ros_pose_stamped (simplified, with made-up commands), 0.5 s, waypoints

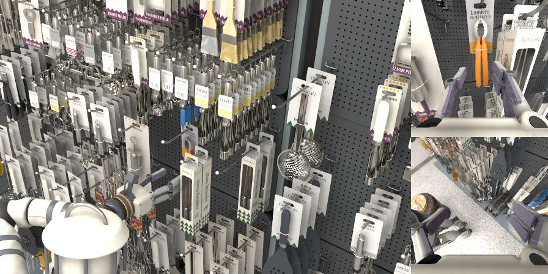R 330 -243 1130, 37 58 -73, 75 -65 -14, 120. L 521 248 1122, 100 -2 -1, -2 -100 0, 54. Camera -358 -612 2050, 64 54 -54, 66 -75 3
right_pose: {position: {x: 0.3297, y: -0.2434, z: 1.1299}, orientation: {x: -0.857, y: -0.363, z: -0.301, w: 0.209}}
right_gripper: {position: 0.1200}
left_pose: {position: {x: 0.5209, y: 0.2477, z: 1.1215}, orientation: {x: 0.710, y: -0.007, z: 0.704, w: 0.008}}
left_gripper: {position: 0.0542}

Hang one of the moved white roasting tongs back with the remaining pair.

right_pose: {position: {x: 0.3297, y: -0.2434, z: 1.1300}, orientation: {x: -0.857, y: -0.362, z: -0.302, w: 0.208}}
left_pose: {position: {x: 0.4705, y: 0.1999, z: 1.1415}, orientation: {x: 0.727, y: 0.029, z: 0.686, w: -0.026}}
